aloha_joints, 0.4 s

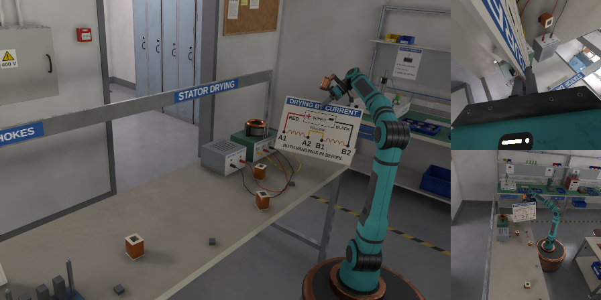R joints 37 -3 85 43 96 -51, 598 -213 366, 40 55 -73, -42 82 38, 3. Base. Camera -643 1427 949, 72 -57 -40, -60 -80 6
[0.644, -0.044, 1.483, 0.754, 1.673, -0.894, 0.03, 0.000, 0.000, 0.000]

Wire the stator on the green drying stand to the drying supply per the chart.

[0.463, -0.170, 1.605, 0.758, 1.725, -0.933, 0.00, 0.000, 0.000, 0.000]
